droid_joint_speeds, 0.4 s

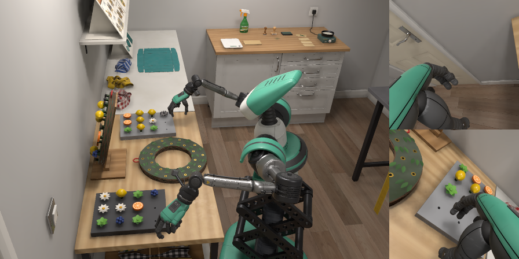R joints 67 53 -33 95 71 -82 0, 591 -270 115, -1 0 -100, 88 47 -1, 62, tips 15 8 124, 24 85 126, 6 85 125, -10 40 66, -22 39 60. L joints 63 125 -48 106 85 -67 48, 349 637 188, 0 1 -100, -59 -80 -1, 62, tips 15 -9 124, 24 -85 126, 6 -86 125, -10 -40 66, -21 -39 60. Torso joints 194. Base. Camera 34 1542 1271, 21 -81 -56, -97 -26 2

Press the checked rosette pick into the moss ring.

[0.20, -0.22, -0.14, -0.48, -0.47, 0.04, 0.38, 0.35, 0.000, 0.000, 0.000, 0.000, 0.000, 0.000, 0.000, 0.000, 0.000, 0.000, 0.000, 0.000, 0.000, 0.000, 0.000, 0.00, 0.00, 0.00, 0.00, 0.00, 0.00, 0.00, 0.36, 0.000, 0.000, 0.000, 0.000, 0.000, 0.000, 0.000, 0.000, 0.000, 0.000, 0.000, 0.000, 0.000, 0.000, 0.000, 0.000, 0.000, 0.000, 0.000]
